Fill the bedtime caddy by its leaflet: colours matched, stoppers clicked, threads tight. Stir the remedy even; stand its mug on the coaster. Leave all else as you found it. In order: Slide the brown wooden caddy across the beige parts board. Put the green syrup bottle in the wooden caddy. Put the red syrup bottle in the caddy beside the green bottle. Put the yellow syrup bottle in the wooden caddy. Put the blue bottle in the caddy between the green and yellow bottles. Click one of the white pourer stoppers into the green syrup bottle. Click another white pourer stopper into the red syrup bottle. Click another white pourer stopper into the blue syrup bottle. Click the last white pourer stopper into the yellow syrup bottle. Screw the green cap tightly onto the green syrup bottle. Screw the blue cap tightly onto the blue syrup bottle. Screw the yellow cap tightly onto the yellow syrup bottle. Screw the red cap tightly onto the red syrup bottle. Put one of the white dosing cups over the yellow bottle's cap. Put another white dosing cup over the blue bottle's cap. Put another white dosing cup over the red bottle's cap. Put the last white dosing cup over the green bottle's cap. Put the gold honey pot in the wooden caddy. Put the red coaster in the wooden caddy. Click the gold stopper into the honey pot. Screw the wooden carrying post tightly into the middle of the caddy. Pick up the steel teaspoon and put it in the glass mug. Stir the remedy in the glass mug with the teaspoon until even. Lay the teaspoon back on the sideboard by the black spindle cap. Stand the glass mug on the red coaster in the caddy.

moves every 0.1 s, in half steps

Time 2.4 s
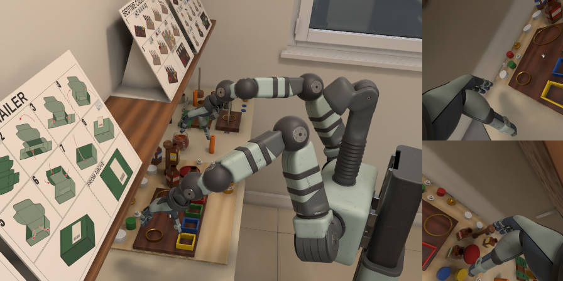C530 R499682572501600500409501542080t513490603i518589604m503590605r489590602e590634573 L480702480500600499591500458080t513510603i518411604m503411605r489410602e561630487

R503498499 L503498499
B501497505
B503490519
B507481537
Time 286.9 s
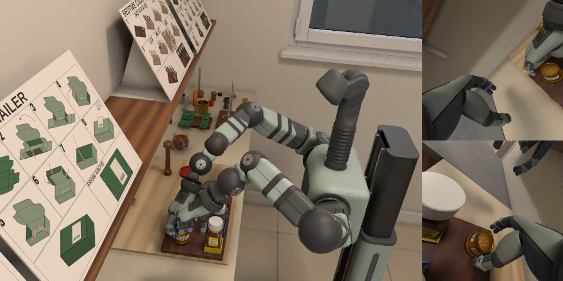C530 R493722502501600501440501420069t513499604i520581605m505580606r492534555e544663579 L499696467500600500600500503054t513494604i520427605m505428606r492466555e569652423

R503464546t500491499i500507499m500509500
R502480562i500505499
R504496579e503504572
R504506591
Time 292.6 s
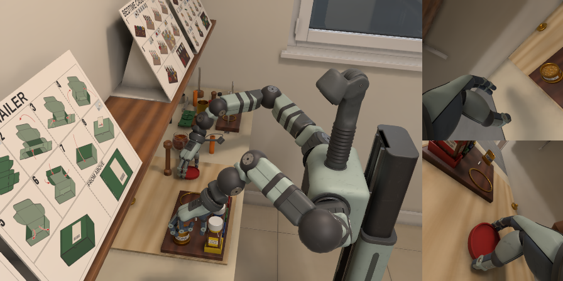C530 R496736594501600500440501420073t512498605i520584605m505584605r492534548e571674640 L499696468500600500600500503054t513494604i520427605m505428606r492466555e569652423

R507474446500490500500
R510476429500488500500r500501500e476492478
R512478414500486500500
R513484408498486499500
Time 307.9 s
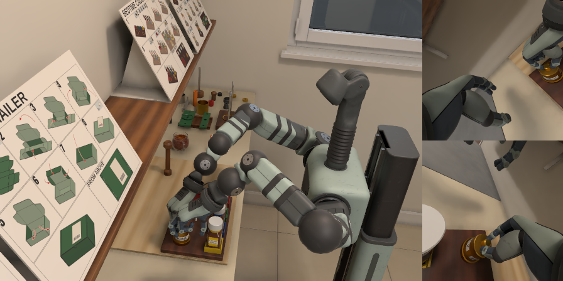C530 R492721500502600494420498439006t512522604i514545605m505538553r492536547e543665577 L499696468499600500600501503054t513494604i520427605m505428606r492466555e569652423

R503520502
R503526502
R501526503
R501524503503500499500
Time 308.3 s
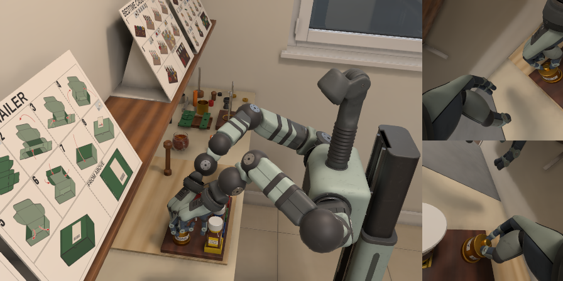C530 R492721500502600493420497439006t512523604i514546605m505538553r492536547e543666577 L499696468499600500600501503054t513494604i520427605m505428606r492466555e569652423

R502514501
R502504501e497508501
R501496503
R502488504
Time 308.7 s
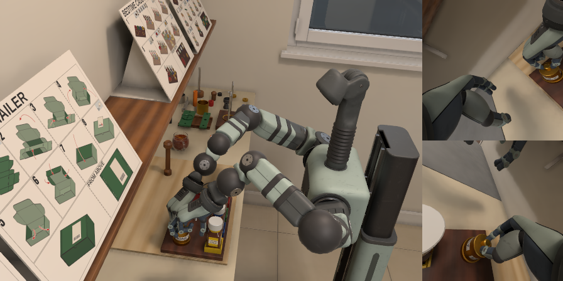C530 R491721500503600494420499439006t512522604i514545605m505538553r492536547e543666577 L499696467500600500600500503054t513494604i520427605m505428606r492466555e569652423

R503488502
hold
hold
hold
hold
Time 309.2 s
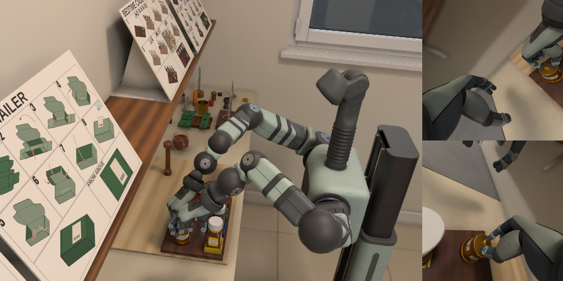C530 R492720500502600494420498439006t512522604i514545605m505538553r492536547e543665577 L499696467500600500600500503054t513494604i520427605m505428606r492466555e569652423

R503502502t501507499i501494498
R503508502t500499500i500499500
Ri500501500
R501500503
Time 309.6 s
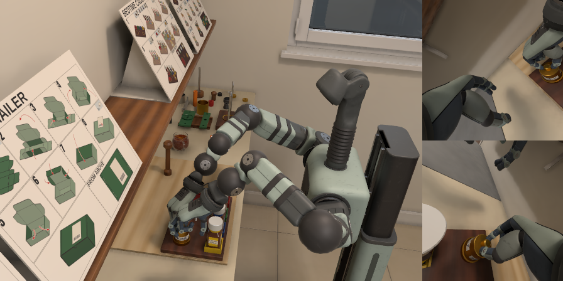C530 R492721500502600494420498439009t512520604i514547605m505538553r492536547e543666577 L499696468500600500600500503054t513494604i520427605m505428606r492466555e569652423

Rt500499500i500501500
R502498501i500501500
Rt500495500i499506500
Rt500493500i499511500m500501503r500499504
Rt500496500i499511500m500499506r500498505
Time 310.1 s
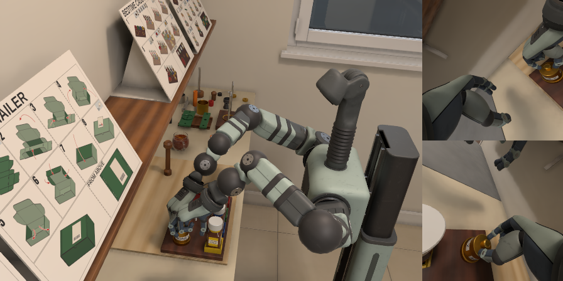C530 R492721500502600494420498439020t512515604i513556605m505538556r492535550e543666577 L499696468500600500600500503054t513494604i520427605m505428606r492466555e569652423

Rt500499500m500499503r500498506
R502496504t501504500i500501500m500498504r500499505
R504486509500502500500m500499503
R504474516500504500500t500504500i500499500m500499503 L502498504t500501500i500499500m500499500
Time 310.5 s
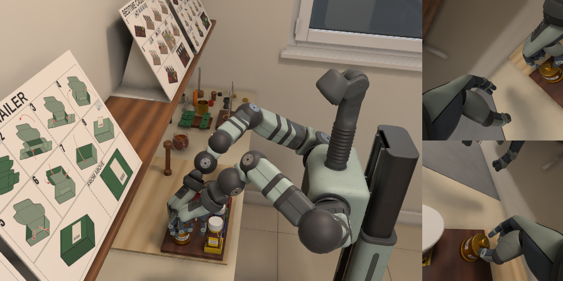C530 R492718502502600494420498441016t513518604i513558605m505536560r492534555e544664578 L499696468500600500600500503054t513494604i520427605m505428606r492466555e569652423

R505462531500508500500t500503500m500500502 L501498514502500501500
R508454549500512500500 L497500528504500500500
R513456571500518500500m500501501 L493500551510502499500m500499500
R520464591503522499500t500501500m500501501 L487500572514504499500
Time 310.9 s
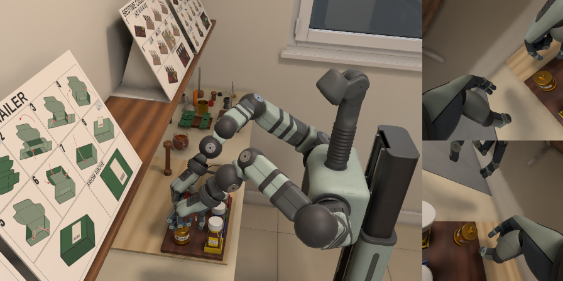C530 R493711513501600494414498450014t513520604i513558605m505536561r492534555e546659586 L497696476500600505600500502055t513495604i520427605m505427606r492466555e567650425

R523476602503524499500e520484572 L484500589517504499500
R526480604503526499500e520492575 L483500599522502499500
R527482607503526499500e533482573 L481500605523502500500
R526484604503524499500e545470569 L481500605523504500500
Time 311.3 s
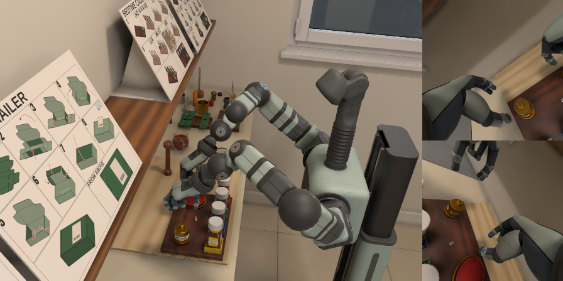C530 R498707536500600496406499467014t513521604i513558605m505537562r492534555e552655602 L493697498501598520600499500056t513495604i520427605m505426605r492466555e560647434

R528486605503524499500e554466565 L481502605522504499500
R530486606503524499500e555474563 L481502605522504499500
R528486605503524499500e559478557 L481502605523504500500
R527486607501526498500e564478552 L480502604523504500500
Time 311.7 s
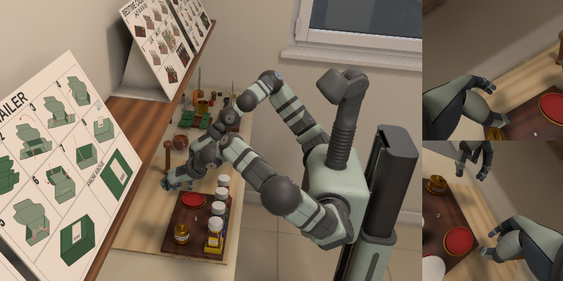C530 R505703562500600497401500487014t513521604i513558605m505537562r492534555e569648619 L488698524504592538600498496056t513495604i520427605m505426605r492466555e548647448

R526486604501524498500e565484548 L481502603523504500500
R526486604503524499500e564488545 L481502605523504500500
R526486604503524499500e560492540 L481504603522502499500
R527484603503526499500e554502539 L481504603523502500500
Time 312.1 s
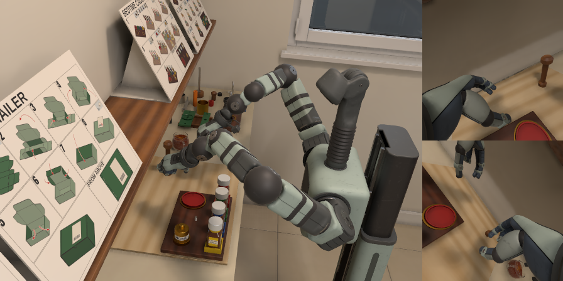C530 R510701582500600499400500503014t513521604i513558605m505537562r492534555e579646627 L484698545506586551600497493056t513495604i520427605m505426605r492466555e542649457

R527486603503526499500e555506537 L481506605523504500500
R527486600503524499500e553504529 L481506603523504500500
R523488586503520499500 L481506603523504500500
R518490567503516499500 L480506600522502502500
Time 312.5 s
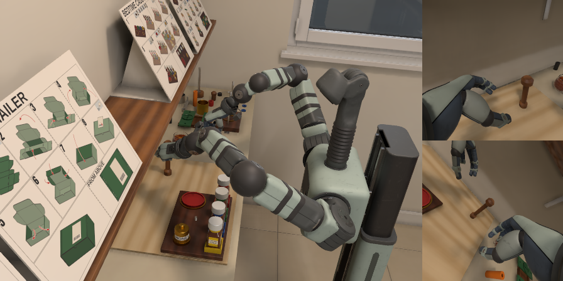C530 R515698602500600500402501520014t513521604i513558605m505537562r492534555e591648635 L480699569508576565599498490056t513495604i520427605m505426605r492466555e535655471

R513492548503512499500 L479506602523502500500
R507494527503506499500 L481506598522504499500
R504496512 L485504584519504500500
R503498499500502500500 L488502567516502500500
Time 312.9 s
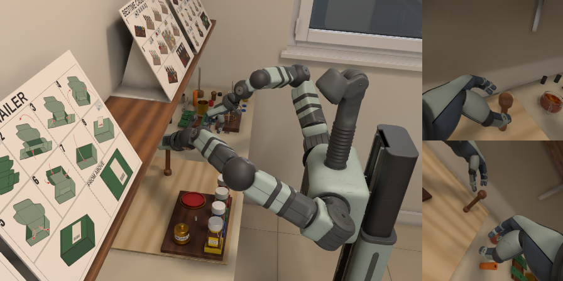C530 R516698608501600500403501525014t513521604i513558605m505537562r492534555e594650637 L475701591511565576599498487056t513495604i520427605m505426605r492466555e531664490

L491502546512500500500
R502498497 L496500526507500500500
L500498512
L502498501502500501500
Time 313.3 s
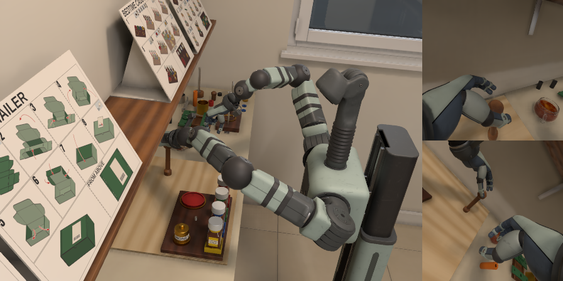C530 R516698608501600500403501525014t513521604i513558605m505537562r492534555e594649637 L475701595511562577599498487056t513495604i520427605m505426605r492466555e531666494

hold
hold
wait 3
R501498494 L501498494
hold
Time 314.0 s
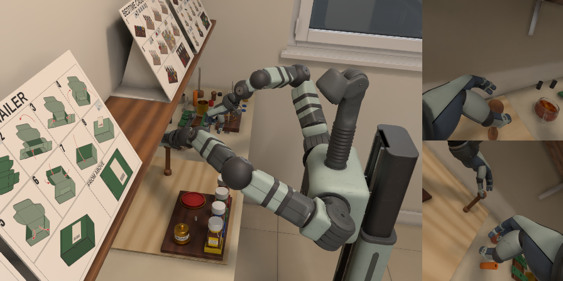C530 R516698608501600500403501525014t513521604i513558605m505537562r492534555e594649637 L475701595511562578599499487056t513495604i520427605m505426605r492466555e531666493

hold
hold
hold
L501510494t500497500i500503500m500503500
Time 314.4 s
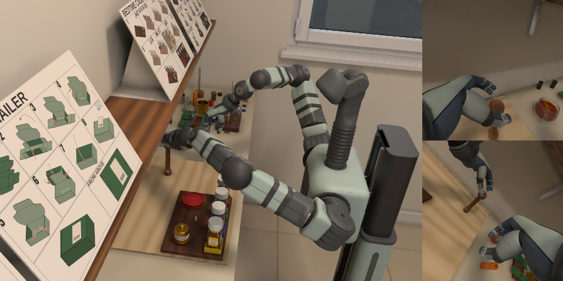C530 R516698608501600500403501525014t513521604i513558605m505537562r492534555e594649637 L475701595511562578599499487055t513495604i520427605m505426605r492466555e531666493

L503520490502500501500t500495500i500505500m500505500
L502522492t500495500i500505500m500505500
L503518495t500495500i500505500m500505500
L502510497t500496500i500505500m500505500
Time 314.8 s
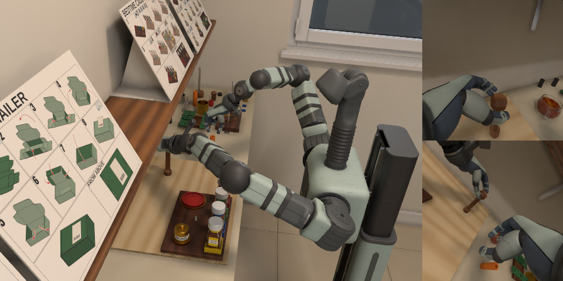C530 R516698608501600500403501525014t513521604i513558605m505537562r492534555e594649637 L475706594511562578599499487044t513489604i520433605m505433606r492466555e529668491

Lt500496500i500505500m500505500
Lt500496500i500505500m500506500
Lt499496500i500505500m500506500
Lt499496500i500505500m500506500
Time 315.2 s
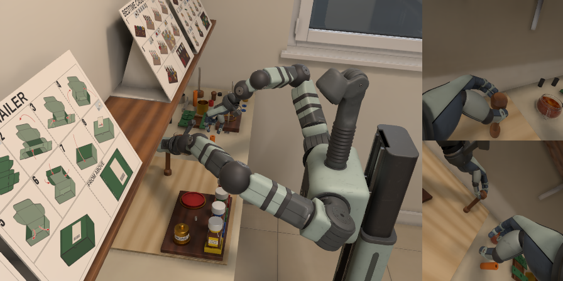C530 R516698608501600500403501525014t513521604i513558605m505537562r492534555e594649637 L475706594511562578599499487032t513485605i520439605m505440606r492466555e529668491

Lt500496500i500505500m500506500
Lt500501500i500505500m500501500
Lt500494499i499502499m500503498
Lt501485497i499505498m500506497r500500498
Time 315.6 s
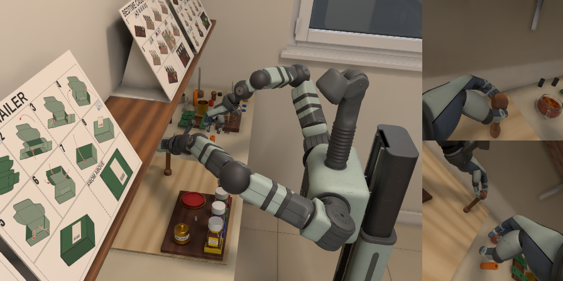C530 R516698608501600500403501525014t513521604i513558605m505537562r492534555e594649637 L475706594511562578599499487030t512484605i520442605m505442605r492466555e529668491

Lt502476493i499508497m500509496
L504498498t502476494i499510498m500510497r500500497
L506492490i499511497m499511496
L511484478500498500500t502478494i498512497r500500498
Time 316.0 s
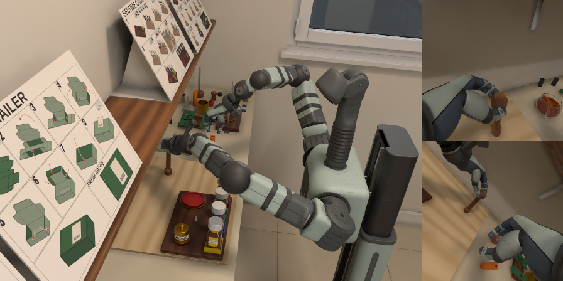C530 R516698608501600500403501525014t513521604i513558605m505537562r492534555e594649637 L475705592511562578599499487027t512482604i520441605m505442605r492466552e529668490

L515476463500496500500m499512496r500500498e499488462
L522474448500496500500r500500498
L529474429500494500500
L536472412500494500500i499512497m500511496r500499498
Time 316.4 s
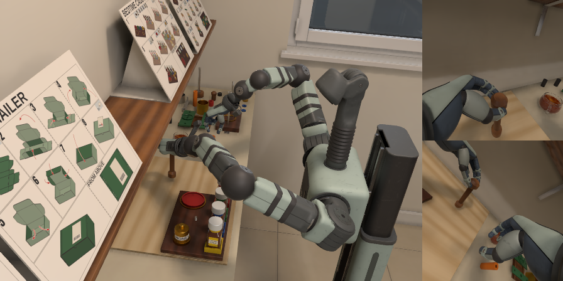C530 R516698608501600500403501525014t513521604i513558605m505537562r492534555e594649636 L480700580507562578600500491027t512482604i519441605m505443605r492466550e530663478

L540476405500494500500
L542480402501492498500
L543484400499492497500r500499498
L542488399498494499500
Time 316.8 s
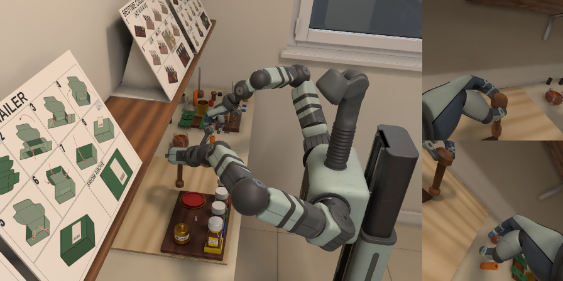C530 R516698608501600500403501525014t513521604i513558605m505537562r492534555e594649637 L488696559503562578600499497027t512482604i520442605m505443605r492465548e535658458

L542492399498494499500e535504407
L542496399499492497500
L542500399498492499500
L540502405498492499500
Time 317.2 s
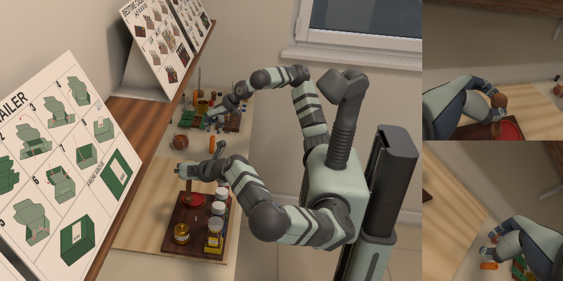C530 R516698607501600500403501525014t513521604i513558605m505537562r492534555e594649637 L497695537498562578600499503027t512482604i520442605m505443605r492464547e544659437

L536502417
L529504431500496500500
L521504454500496500500
L514502473
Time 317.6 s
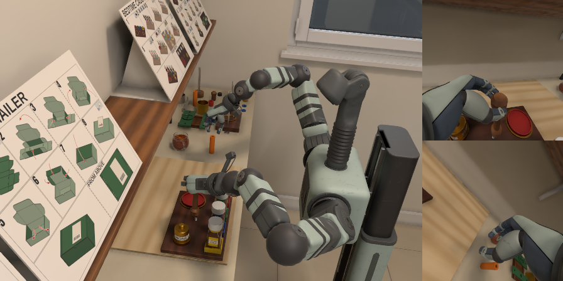C530 R516698607501600500403501525014t513521604i513558605m505537562r492534555e594649637 L502696524496562578600499506027t512482604i520442605m505443605r492464547e553664425

L507498488
L502498497
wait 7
L502500501
hold
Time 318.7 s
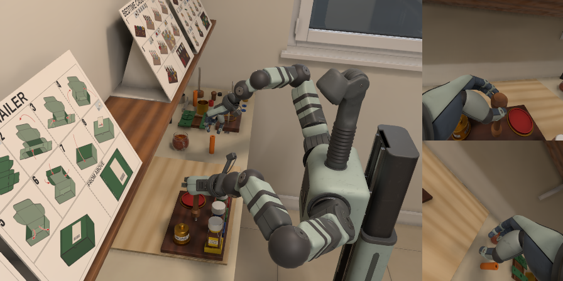C530 R516698607501600500403501525014t513521604i513558605m505537562r492534555e594649637 L502696523496563578600499506027t512482604i520442605m505443605r492464547e555664423

hold
hold
L505506503496500500500
L507514504493500500500
L505520503
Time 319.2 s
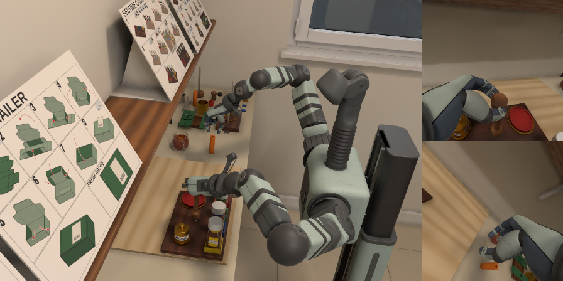C530 R516698607501600500403501525014t513521604i513558605m505537562r492534555e594649637 L502699523496565576600499506027t512482604i520442605m505443605r492464547e553664425

L503520499
hold
L502504501
hold
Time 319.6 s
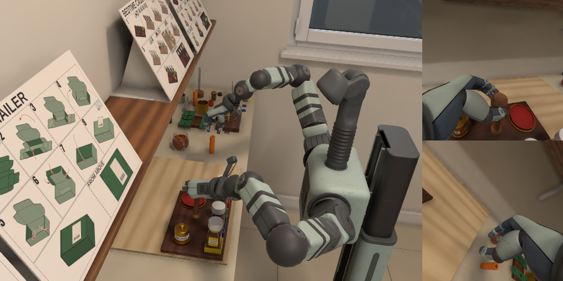C530 R516698607501600500403501525014t513521604i513558605m505537562r492534555e594649637 L503700523495565576600499506027t513482604i520442605m505443605r492464547e553664424

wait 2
Lt502479494i499510497m500509497r500499500
Lt501480495e508482507
Lt501481495i499509498m499508498e514468508
Le515468509
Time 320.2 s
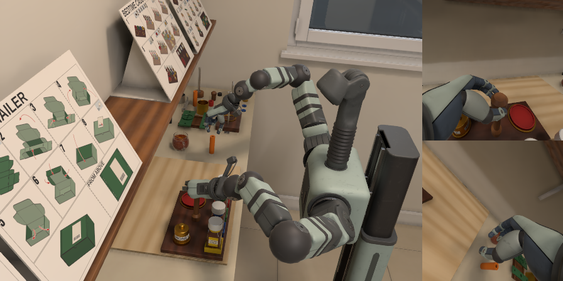C530 R516698607501600500403501525014t513521604i513558605m505537562r492534555e594649636 L503701523495565576600499506027t513482604i520442605m506443605r492464547e555661425

L502502501500504500500t501482496e511480504
L499502502500514500500e508500495
L496502502500530500500
L496502502500546500500m500507498
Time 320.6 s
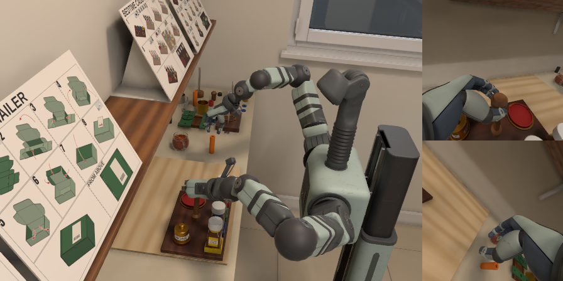C530 R516698607501600500403501525014t513521604i513558605m505537562r492534555e594650636 L502700523504565576600500495028t513483604i520442605m505443605r492464547e557661424

L495502504500558500500
L494502506500564500500
L494502506500564500500
L496502507500564500500
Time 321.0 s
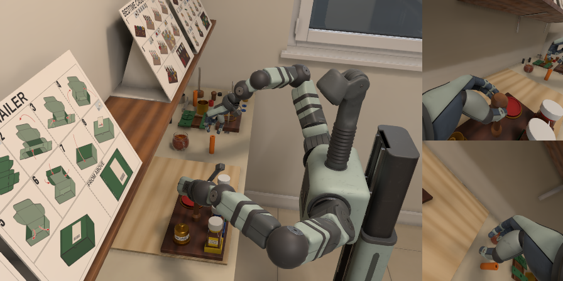C530 R516698607501600501403501525014t513521604i513558605m505537562r492534555e594649636 L502700524536565567588499453028t513483605i520442605m505443605r492464547e553665425

L496502507500564500500
L496502507502566501500
L498502508502566501500
L499502509499564502500
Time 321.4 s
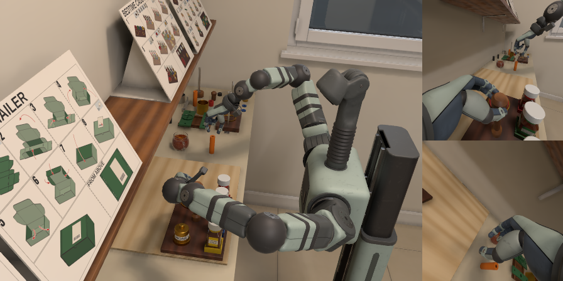C530 R516698607501600500403501525014t513521604i513558605m505537562r492534555e594649636 L502700524563565543556499417028t513483605i520442605m505443605r492464547e542665436

L499502509499564502500
L501504510500564500500
L502504508500564500500
L504502509500562500500t499482496i499508498
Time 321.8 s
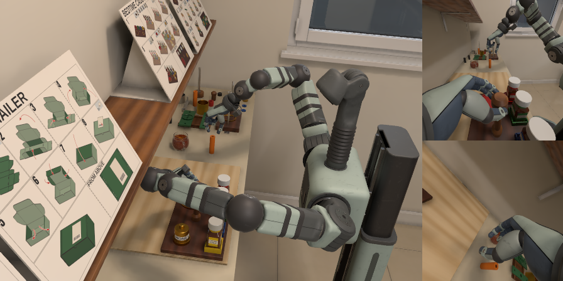C530 R516698607501600500403501525014t513521604i513558605m505537562r492534555e594649636 L502701525575565510513500401027t514483605i520442605m505443605r492464547e531667455

L505502508500552500500
L504502505500528500500
L504502500e490520513
L503502499500504500500t499488498i499505499m500504499
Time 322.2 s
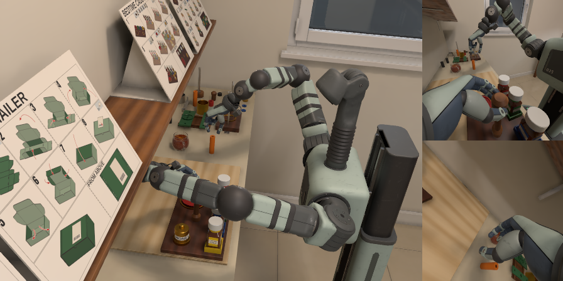C530 R516698607501600500403501525014t513521604i513558605m505537562r492534555e594649637 L502701526576565492489500401028t513483605i521442605m505444605r492464547e527671466

L504504500501512498500t500497500i500501500m500501500
L503502502500516500500t500501500i500499500m500500499
L503502502500510500500m500499500
Lt499500500i500499500
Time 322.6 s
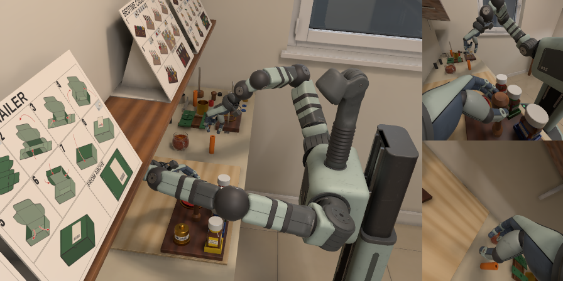C530 R516698608501600500403501525014t513521604i513558605m505537562r492534555e594649637 L502701526575565486482500402031t514486605i521441605m505443605r492464547e526673469

Lt499500500i500499500m500498500
L504498498502498501500t500503500i500496500m500496500
L505498496500486504500t500506499i500493500m500491500r500501503
L504496493500470507500t499507499i499492500m500490500r500502505
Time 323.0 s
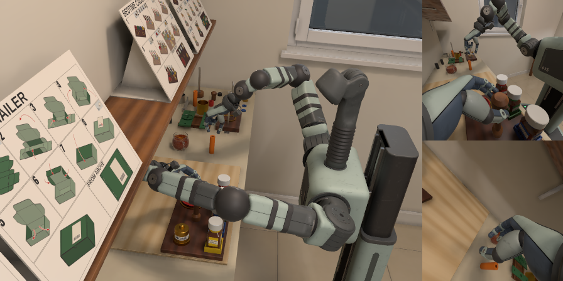C530 R516698608501600500403501525014t513521604i513558605m505537562r492534555e594649637 L502701526575566489486500401038t514489605i521437605m505438605r492464548e527672467

L508492491500452512500t499503500r500502506
L509490489500438516500t499500500r500501505
L509492489497430521500m501499500
L507494492493426524500i500499500r500500502e580430429
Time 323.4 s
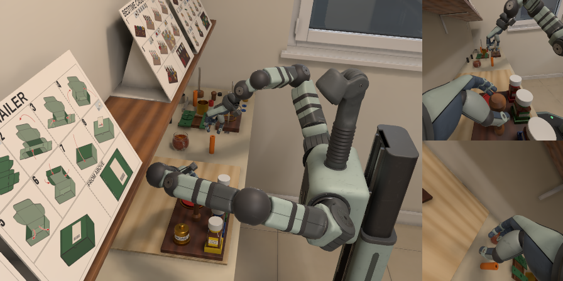C530 R516698607501600500403501525014t513521604i513558605m505537562r492534555e594649637 L503700525565574518528499404047t512491604i520432605m505431605r492466554e539658449

L507494497489428522500e579442442
L507496497486428520500
L507498497483426520500
L505498499480428518500
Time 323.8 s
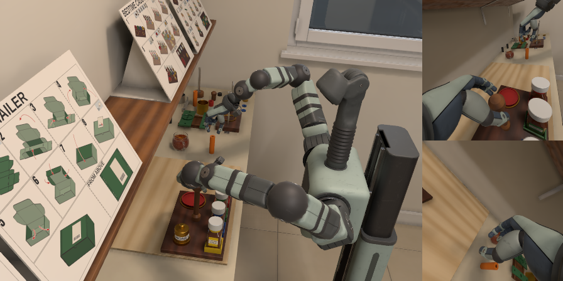C530 R516698607501600500403501525014t513521604i513558605m505537562r492534555e594649637 L503700525532586539579499439047t512491604i520431605m506431605r492466555e559642440

L506496501477428514500
L505498503475428511500e545440557
L505498503474428508500e522454569
L503498502474428505500e500468582
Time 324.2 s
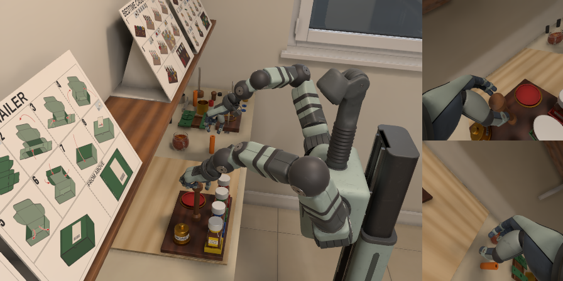C530 R516698607501600500403501525014t513521604i513558605m505537562r492534555e594649636 L503700525507594534598499483047t512491604i520431605m506431605r492466555e565634450

L503500502474428501500e499468607
L502500504474428496500
L503498507475426492500
L503500507476428490500
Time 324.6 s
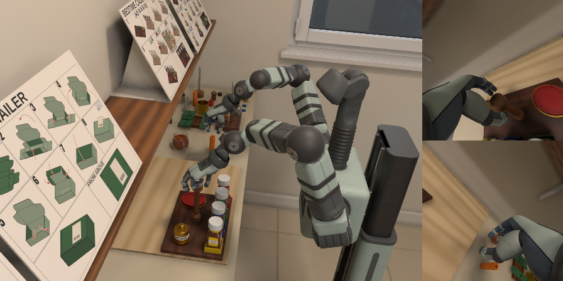C530 R516698608501600500403501525014t513521604i513558605m505537562r492534555e594649636 L503700525495599516593499537047t512491604i520431605m506431605r492466555e567628476

L501502503479434488500
L500500500482442487500t500497500i500502500m500502500
L503500499489460491500t500495500i500505500m500505500
L503500499493476496500t500495500
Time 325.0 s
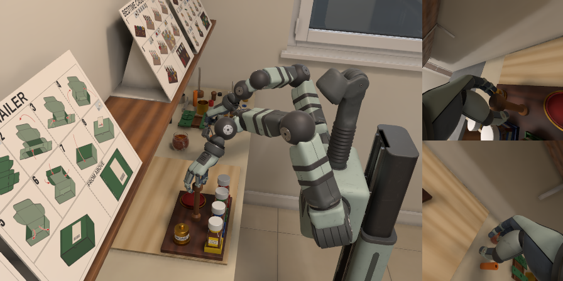C530 R516698608501600500403501525014t513521604i513558605m505537562r492534555e594649636 L503701526500600502569499572043t512489604i520433605m506433605r492466555e567632499

Lt500495500i500505500m500505500
Lt500496500i500505500m500505500
L501498498500500500500t500496500i500505500m500505500
Lt500496500i500505500m500505500
